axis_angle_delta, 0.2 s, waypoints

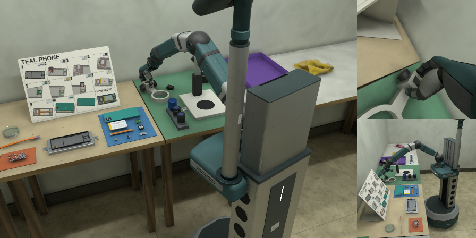R 774 -9 41, 1 -11 -99, 99 13 0, 38, tips 17 21 124, 21 74 125, 3 73 126. Base. Camera -702 820 947, 68 -47 -56, -58 -81 -2

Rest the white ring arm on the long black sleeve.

position: -0.1 0.3 0.8; rotation: -0.58 -0.08 0.81 2.9; gripper: 2.3; thumb: 0.0 3.0 -0.8; index: 0.0 -2.0 -0.5; middle: 0.1 -1.1 -0.3
